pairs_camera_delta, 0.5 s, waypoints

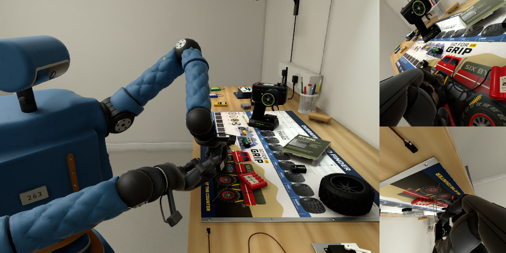R 65 94 638, 87 -44 24, -3 43 90, 10, tips 12 29 123, 25 65 125, 6 45 63, -14 42 57. L 89 132 829, 3 93 37, -40 35 -85, 5, tips 17 -31 107, 25 -61 109, 6 -44 75, -13 -40 66. Camera 1333, -3 -93 -37

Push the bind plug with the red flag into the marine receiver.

R: position x=+0 y=+0 z=+0 grip=-10 thumb thumb_x=+7 thumb_y=+24 thumb_z=-8 index index_x=-2 index_y=-25 index_z=-10 middle middle_x=+0 middle_y=+0 middle_z=+0 ring ring_x=+0 ring_y=-1 ring_z=+1 | L: position x=-1 y=+0 z=+2 rotation rx=+0.1 ry=-0.1 rz=+0.1 grip=+1 thumb thumb_x=+0 thumb_y=+1 thumb_z=+1 index index_x=+0 index_y=-1 index_z=+0 middle middle_x=+0 middle_y=+0 middle_z=-1 ring ring_x=+0 ring_y=+0 ring_z=-1
